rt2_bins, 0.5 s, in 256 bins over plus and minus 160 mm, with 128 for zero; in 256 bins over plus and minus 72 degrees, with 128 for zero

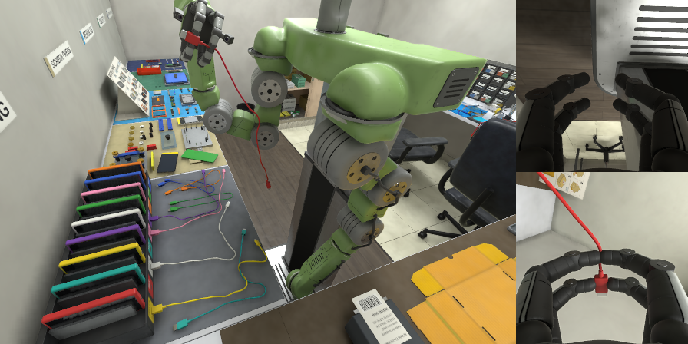R 300 -17 1401, 7 99 -16, -42 17 89, 0, tips 18 -7 130, 18 4 131, -18 13 130, -18 -15 129. L 18 197 463, -27 0 -96, 0 -100 0, 30, tips 18 23 147, 18 -23 147, -18 -23 147, -18 23 147. Base. Camera 379 489 1495, -29 -72 -63, -94 34 4

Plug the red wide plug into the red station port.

0 128 128 128 128 128 128 255 128 128 128 128 128 128 128 128 128 128 128 128 128 128 128 128 128 128 194 128 128 128 128 128 128 128 128 128 128 128 128 128 128 128
